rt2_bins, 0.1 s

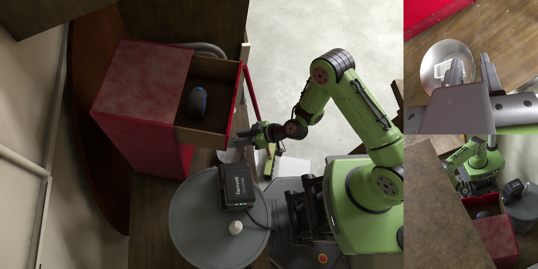R 393 -235 57, 76 -16 -63, -37 -90 -22, 30. Camera 522 189 1063, 1 -41 -91, -100 3 -2

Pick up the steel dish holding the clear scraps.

0 131 127 125 128 128 128 174
